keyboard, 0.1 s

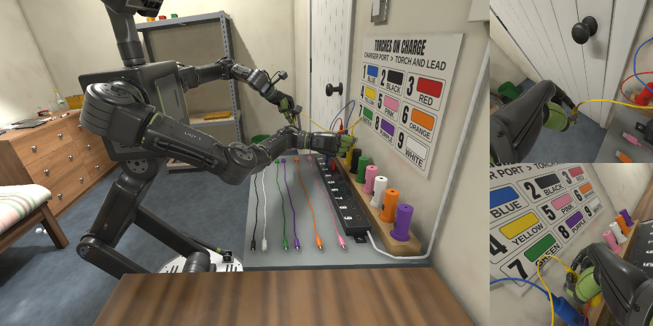R 323 324 752, 96 19 21, 24 -17 -96, 0, tips 20 36 106, 18 57 108, 6 45 63, -10 43 56, -22 41 51. L 166 309 1004, 29 93 -24, -62 0 -78, 4, tips 12 -33 125, 15 -60 126, 7 -44 64, -10 -43 57, -22 -42 52. Base. Camera 1241, -5 44 90, 99 11 0

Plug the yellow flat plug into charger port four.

R> d1 f2 k1 L> x4
